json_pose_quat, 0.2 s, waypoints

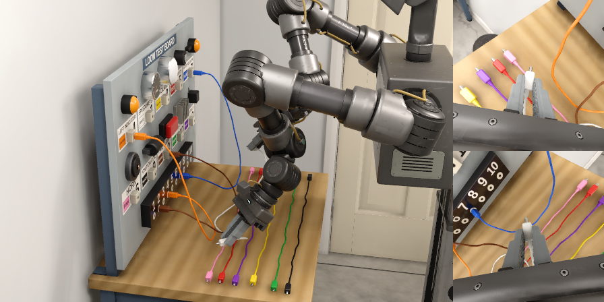R 467 -129 172, 60 -24 -77, -59 -78 -21, 13. L 481 257 80, 58 28 -76, 54 -84 11, 13. Base. Camera 255 1610 890, 16 -91 -39, -99 -17 0
{"right": {"position": [0.467, -0.129, 0.172], "rotation": [0.007, 0.880, -0.330, 0.341], "gripper": 0.013}, "left": {"position": [0.481, 0.257, 0.080], "rotation": [0.048, -0.896, -0.281, -0.341], "gripper": 0.013}, "base": [0.000, 0.000, 0.000]}

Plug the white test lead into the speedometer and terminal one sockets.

{"right": {"position": [0.469, -0.081, 0.214], "rotation": [-0.063, 0.907, -0.224, 0.352], "gripper": 0.000}, "left": {"position": [0.480, 0.248, 0.090], "rotation": [-0.013, -0.921, -0.172, -0.350], "gripper": 0.000}}
